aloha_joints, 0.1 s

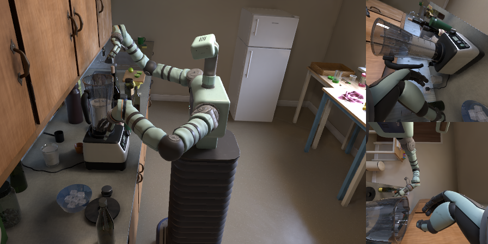R joints 77 44 -11 77 145 -100 -41, 497 -114 576, 47 60 -65, -49 79 38, 20, tips 12 23 105, 18 56 105, 3 56 105. L joints 66 81 -52 119 96 -62 4, 480 230 335, 43 20 -88, -45 89 -2, 70, tips 13 2 105, 18 -80 105, 4 -81 105. Torso joints 412. Base. Camera 212 1310 1036, -7 -86 -50, -100 4 7
[1.157, 1.417, -0.905, 2.080, 1.676, -1.084, 0.072, 0.87, 0.013, 0.002, 0.105, 0.018, -0.080, 0.105, 0.004, -0.081, 0.105, 1.348, 0.768, -0.196, 1.344, 2.537, -1.750, -0.718, 0.25, 0.012, 0.023, 0.105, 0.018, 0.056, 0.105, 0.003, 0.056, 0.105, 0.412, 0.000, 0.000, 0.000]

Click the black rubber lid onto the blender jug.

[1.020, 1.464, -0.915, 2.106, 1.564, -0.969, 0.056, 0.87, 0.013, 0.002, 0.105, 0.018, -0.080, 0.105, 0.004, -0.081, 0.105, 1.348, 0.768, -0.197, 1.343, 2.537, -1.751, -0.717, 0.24, 0.012, 0.023, 0.105, 0.018, 0.056, 0.105, 0.003, 0.056, 0.106, 0.412, 0.000, 0.000, 0.000]
